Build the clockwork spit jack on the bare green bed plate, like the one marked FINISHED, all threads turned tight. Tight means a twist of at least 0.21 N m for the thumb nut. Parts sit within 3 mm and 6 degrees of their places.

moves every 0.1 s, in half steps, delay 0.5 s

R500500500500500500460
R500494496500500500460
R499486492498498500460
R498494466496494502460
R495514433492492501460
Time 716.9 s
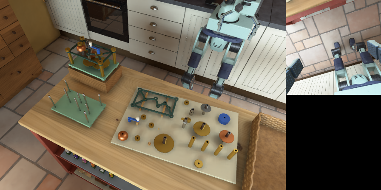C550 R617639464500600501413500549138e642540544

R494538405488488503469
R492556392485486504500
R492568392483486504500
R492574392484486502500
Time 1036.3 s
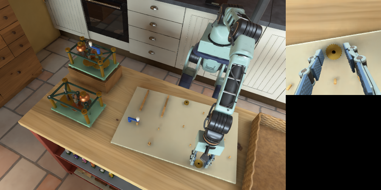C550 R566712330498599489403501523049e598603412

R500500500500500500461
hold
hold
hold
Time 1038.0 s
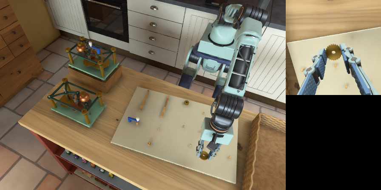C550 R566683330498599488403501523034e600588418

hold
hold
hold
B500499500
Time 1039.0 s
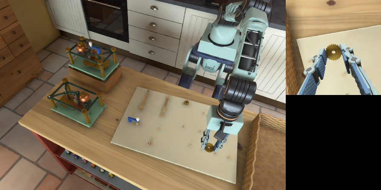C550 R566670330498599489403500523034e600586419

B500482500
B500480500
B500479500
B500476500
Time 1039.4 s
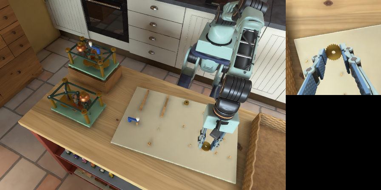C550 R563670331498599489403500523034e597586420

B500474501
B500472501
B499470500
B499469500
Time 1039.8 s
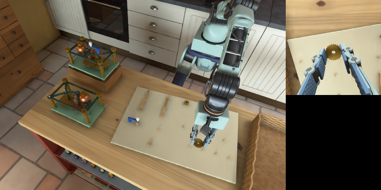C550 R556670335498599489403500523034e590586424

B500468500
B500466500
B500465500
B500464500
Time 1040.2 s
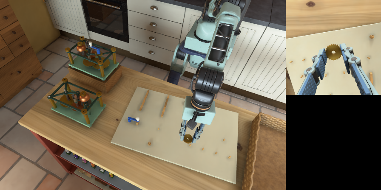C550 R544670340498599489403500523034e577586430

B500463500
B500462501
B500462501
B500461500
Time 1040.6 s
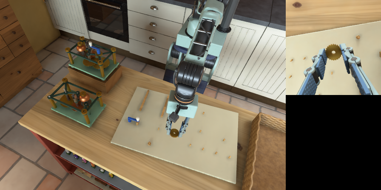C550 R533670346498599489403500523034e567586435

B500461500
B500461500
B499461500
B499461500
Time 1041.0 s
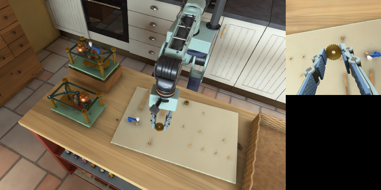C550 R517670354498599489403500523034e549586444

B500461501
B500461501
B500461500
B500462500
